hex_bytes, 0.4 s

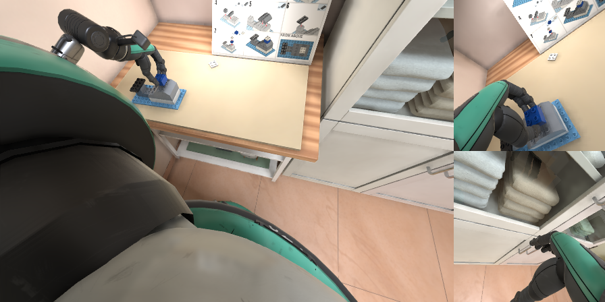R 562 350 119, 0 100 -1, 69 1 72, 96, tips 15 -12 123, 21 106 124, 4 106 125, -13 107 122, -28 104 102. L -251 357 454, 3 100 1, -21 1 -98, 26, tips 15 -25 124, 24 -65 125, 6 -66 125, -10 -42 56, -22 -41 51. Base. Camera 465, -7 90 44, 100 8 0

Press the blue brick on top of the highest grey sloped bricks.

80080080080080080000080080080080080080080080080080080080080080080080A7EE8347FA7E57FDE37800800800800800800800800800800800800800800800800800800
